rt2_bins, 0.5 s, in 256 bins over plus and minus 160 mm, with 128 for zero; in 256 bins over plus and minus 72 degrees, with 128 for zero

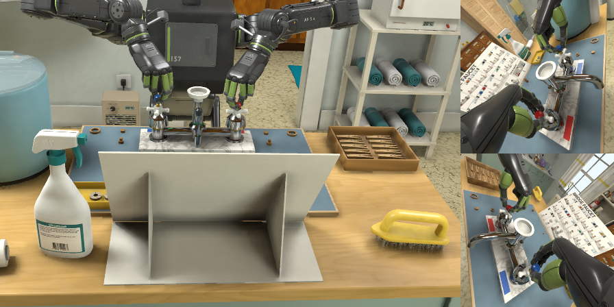R 489 -97 156, 0 0 -100, 77 64 0, 9, tips 15 36 124, 24 58 124, 6 61 125, -10 43 56, -22 42 51. L 489 108 141, 1 0 -100, -73 69 -1, 9, tips 15 -35 123, 24 -58 125, 6 -60 125, -10 -43 56, -22 -42 51. Base. Camera 1774 -72 744, -86 11 -50, 9 99 7

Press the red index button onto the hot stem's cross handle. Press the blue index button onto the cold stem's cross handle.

0 128 128 119 128 128 128 255 128 128 128 128 127 128 128 127 128 128 128 128 128 128 128 128 128 128 128 128 128 255 128 128 128 128 128 128 128 128 128 128 128 128 128 128 128 128 128 128
